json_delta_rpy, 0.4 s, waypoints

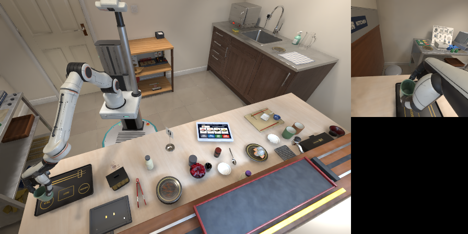R 796 -186 146, 42 -4 -90, -10 -100 0, 32, tips 21 29 177, 21 100 178, 9 64 89, -15 61 80, -31 60 72. Base. Camera 1084 496 985, -70 1 -72, 1 100 0

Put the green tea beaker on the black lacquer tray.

{"arm": {"position": {"x": 6.9, "y": -52.6, "z": -41.3}, "rotation": {"roll": -0.4, "pitch": -0.5, "yaw": -1.2}, "grip": 0.13, "thumb": {"thumb_x": 1.3, "thumb_y": 15.5, "thumb_z": -2.9}, "index": {"index_x": 2.4, "index_y": -15.4, "index_z": -4.0}, "middle": {"middle_x": 0.0, "middle_y": 0.1, "middle_z": 0.0}, "ring": {"ring_x": 0.4, "ring_y": -0.3, "ring_z": -0.3}, "little": {"little_x": 0.7, "little_y": 0.0, "little_z": -0.1}}}
